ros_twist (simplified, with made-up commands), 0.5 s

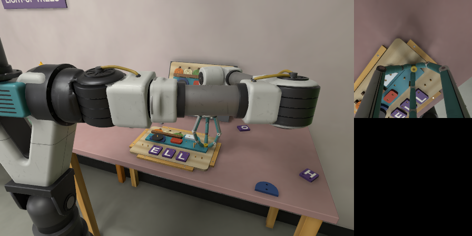R 402 -431 33, 0 0 -100, -100 1 0, 18, tips 0 -12 199, 15 7 199, -15 8 199. Base. Camera -341 -427 546, 87 14 -47, 15 -99 -1

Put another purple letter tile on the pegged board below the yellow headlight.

twist: {linear: {x: 0.022, y: -0.022, z: 0.067}, angular: {x: 0.00, y: 0.00, z: 0.12}}
gripper: {position: 0.034}
thumb: {thumb_x: 0.000, thumb_y: -0.022, thumb_z: 0.000}
index: {index_x: 0.011, index_y: 0.008, index_z: 0.000}
middle: {middle_x: -0.011, middle_y: 0.005, middle_z: 0.000}
cmd_vel: {linear: {x: 0.000, y: 0.000}, angular: {z: 0.000}}
